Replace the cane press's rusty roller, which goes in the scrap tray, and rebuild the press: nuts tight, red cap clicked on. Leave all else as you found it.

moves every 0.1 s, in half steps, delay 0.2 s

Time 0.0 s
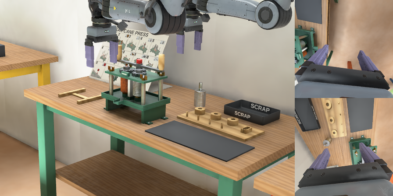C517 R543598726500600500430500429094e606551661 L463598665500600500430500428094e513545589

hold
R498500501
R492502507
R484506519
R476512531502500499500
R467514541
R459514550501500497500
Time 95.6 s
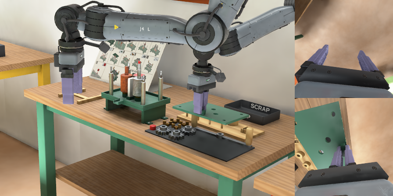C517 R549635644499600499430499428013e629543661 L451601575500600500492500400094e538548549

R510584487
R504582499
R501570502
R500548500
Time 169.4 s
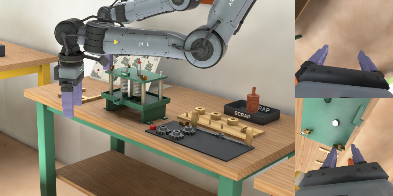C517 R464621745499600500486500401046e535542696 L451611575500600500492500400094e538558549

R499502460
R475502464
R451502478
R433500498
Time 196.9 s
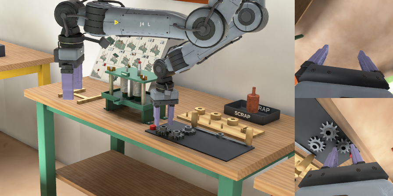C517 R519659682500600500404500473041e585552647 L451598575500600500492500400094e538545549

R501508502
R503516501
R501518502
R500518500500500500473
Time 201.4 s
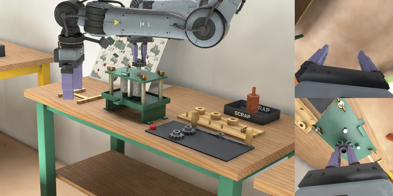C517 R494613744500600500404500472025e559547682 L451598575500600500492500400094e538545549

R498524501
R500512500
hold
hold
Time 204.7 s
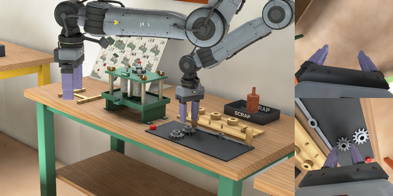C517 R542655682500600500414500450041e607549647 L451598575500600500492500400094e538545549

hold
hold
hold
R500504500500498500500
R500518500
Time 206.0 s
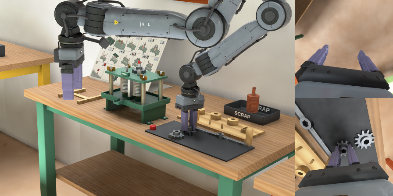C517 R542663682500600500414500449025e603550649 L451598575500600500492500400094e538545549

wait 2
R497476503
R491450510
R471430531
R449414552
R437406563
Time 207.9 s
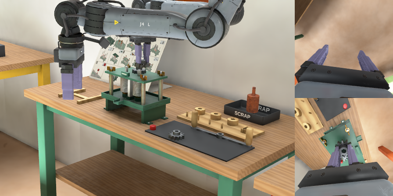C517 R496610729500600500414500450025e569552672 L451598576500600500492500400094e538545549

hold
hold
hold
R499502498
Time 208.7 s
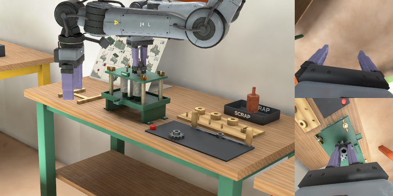C517 R495614731500600500414500450025e566551675 L451598575500600500492500400094e538545549

R500524500
R500512500
R500502500
hold
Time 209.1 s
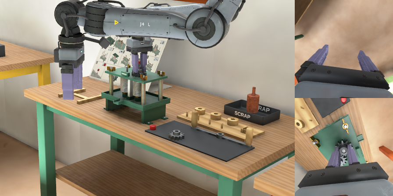C517 R495621731500600500414500450025e565550676 L451598575500600500492500400094e538545549

hold
R500502500500500500516
hold
hold
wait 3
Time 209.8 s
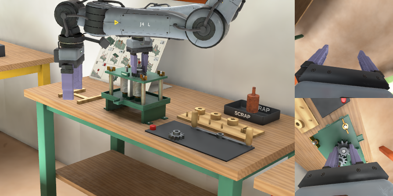C517 R495621731500600500414500450041e565550676 L451598575500600500492500400094e538545549

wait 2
R503482497
R509466486500498500500
R530476450500492500500
R550498412500484500500
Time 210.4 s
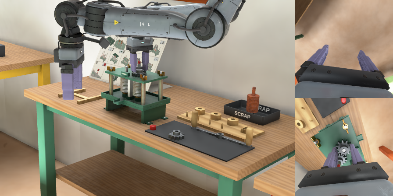C517 R495618730500600500414500450041e565550676 L451598575500600500492500400094e538545549

R562522394500482500500
R561536397500484500500
R556556405498486501500
R553572411497490499500
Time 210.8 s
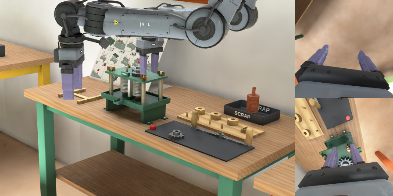C517 R504618715500600501419500442041e579553664 L451598575500600500492500400094e538545549

R550578414499494498500
R550578414
R550578414
R548578415
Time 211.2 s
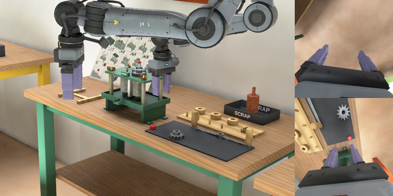C517 R518635692501600500424501435041e594553656 L451598575500600500492500400094e538545549

R545574422e531492490
R540566433e519494493
R525552460e502498495
R511538483
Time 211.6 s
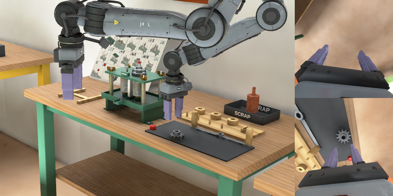C517 R528652674501600500424501435041e603551653 L451598575500600500492500400094e538545549

R501520497
hold
hold
hold
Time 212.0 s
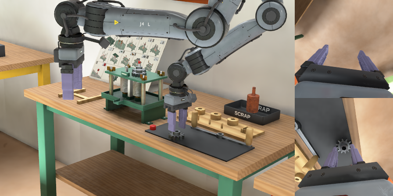C517 R531659670500600500424500435041e602551653 L451598575500600500492500400094e538545549

R498508501
R498516501
R498518501
R502518499500500500473
R500512500
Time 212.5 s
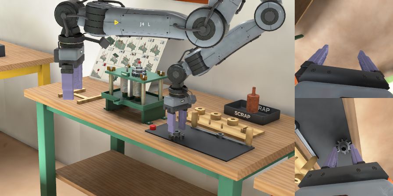C517 R530660670500600500424500435041e601551653 L451598575500600500492500400094e538545549

hold
hold
hold
hold
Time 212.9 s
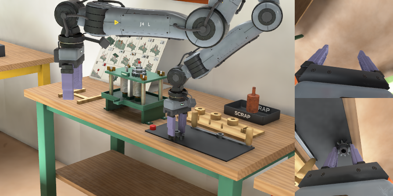C517 R530663670500600500424500435041e599552653 L451598575500600500492500400094e538545549

hold
hold
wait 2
R498476501
R495450508
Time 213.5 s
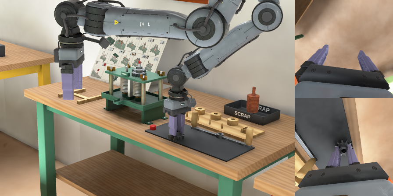C517 R530663671500600500424500435025e599552653 L451598575500600500492500400094e538545549

R480424531
R465406554
R453402568
R451406573
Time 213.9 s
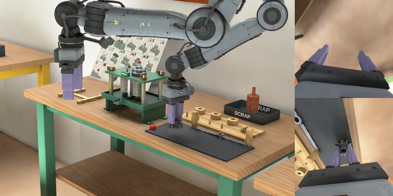C517 R528650675500600500424500435025e603551653 L452598575500600500492500400094e538545549

R449406573
R450406575
R450408575500498500500
R449414578
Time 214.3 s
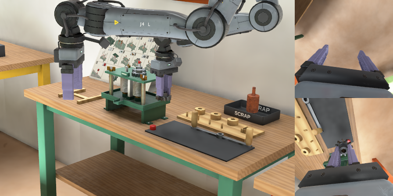C517 R518631689500600500424500435025e598552655 L451598575500600500492500400094e538545549

R443428584500492500500
R438444595500484500500
R434460601500480500500
R431470604503476501500
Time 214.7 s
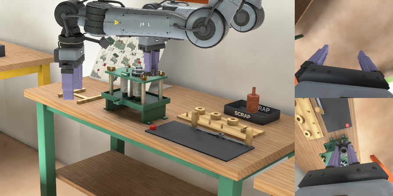C517 R505612709500600499427500431025e584554660 L451598575500600500492500400094e538545549

R429474605503476501500
R432480601500476500500
R440502590500478500500
R454524569501482502500
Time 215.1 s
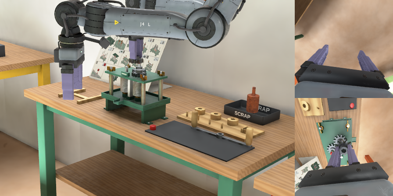C517 R489606732500600500441500420025e564550675 L451598575500600500492500400094e538545549

R476536537501490502500
R493536509
R501524497
hold
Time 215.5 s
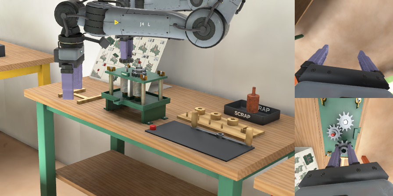C517 R481611744500600499450499414025e551542689 L451598576500600500492500400094e538545549

hold
hold
hold
hold
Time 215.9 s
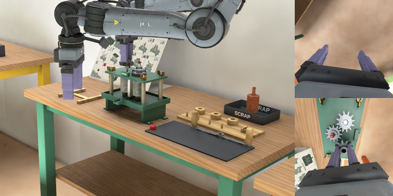C517 R481613744500600500450500414025e551542690 L451598575500600500492500400094e538545549

R500518500
R500536500
R500536500
R498526501
R500512500
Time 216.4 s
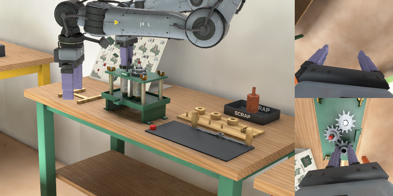C517 R481617744500600500450500414025e551542691 L451598575500600500492500400094e538545549

R500502500
hold
hold
R499502498500500500516
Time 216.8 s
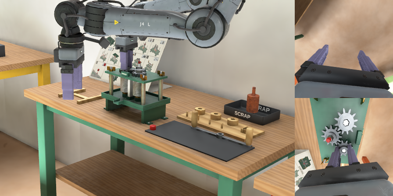C517 R481621744500600500450500414025e550541691 L451598575500600500492500400094e538545549

hold
hold
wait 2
R500500500
hold
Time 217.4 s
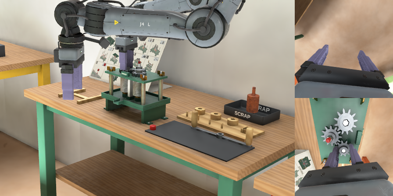C517 R481621744500600500450500414041e550541691 L451598575500600500492500400094e538545549

hold
hold
R500484500
R500472500
R500480500e506502504
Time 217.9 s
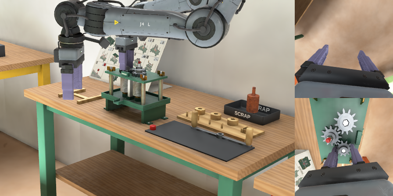C517 R481620744500600500450500414041e550541691 L451598575500600500492500400094e538545549

Re506496515
hold
R500500500500500500489e502492516
R501484497e506498510
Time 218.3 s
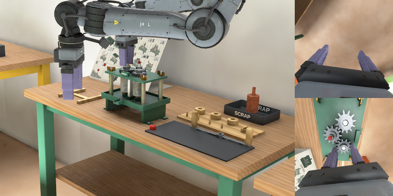C517 R481617744500600500450500414041e552541692 L451598576500600500492500400094e538545549

R507462497
R534466472
R568482443
R594506427
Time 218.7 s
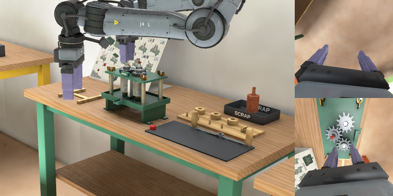C517 R482611743500600500450500414032e553541693 L451598576500600500492500400094e538545549

R600524425
R598536426
R596542426
R595546424
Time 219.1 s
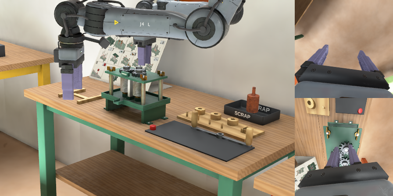C517 R502613728500600500450500414030e568551675 L451598575500600500492500400094e538545549

R594546427500502500500
R594546427500506500500
R594544427500512500500
R594544427500514500500e603474473
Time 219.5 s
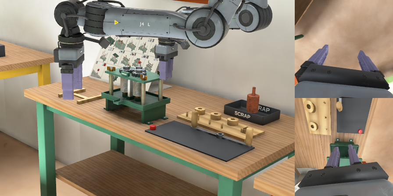C517 R523623711500600501448500414030e590553660 L451598575500600500492500400094e538545549

R594546427498516501500e603466484
R594546427498516501500e597460486
R591544426500516500500e590456484
R588544429500516500500e577456487
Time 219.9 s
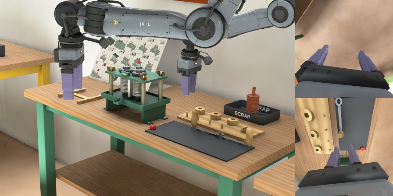C517 R545633695500600500439500421030e614548654 L451598576500600500492500400094e538545549

R581542438500514500500
R557540459500508500500
R526536479500504500500
R504522494
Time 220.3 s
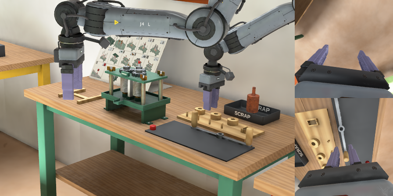C517 R561642682500600500431500427030e631538652 L451598575500600500492500400094e538545549

hold
hold
R500500500
hold
R500516500
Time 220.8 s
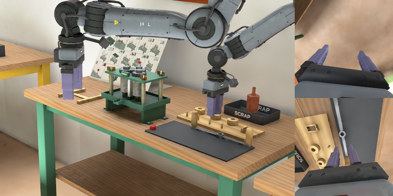C517 R565647679500600501430500429030e632538652 L451598575500600500492500400094e538545549

R502536499
R500560500
R500580500
R500570500
